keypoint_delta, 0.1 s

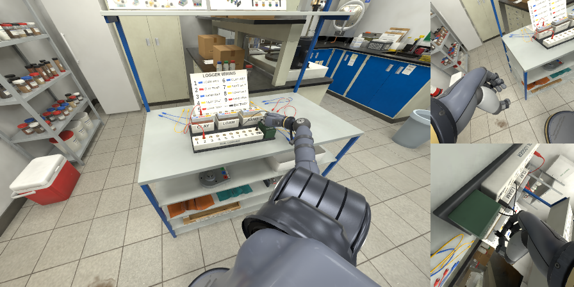R 312 463 741, 5 24 97, -99 12 2, 0, tips 18 35 106, 19 54 108, 7 45 62, -10 43 56, -22 41 51. L -463 268 85, 33 94 9, 28 0 -96, 26, tips 15 -26 124, 21 -67 125, 4 -67 125, -12 -68 122, -28 -70 109. Base. Head -46 42. Camera 570, 0 67 74, 100 0 0

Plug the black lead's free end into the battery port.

R501505499493503500502502500t502517491i504482486m500500500r500499500l500500500 L500500500t500499500i500500501m500500500r500500500l500500500 B500500500
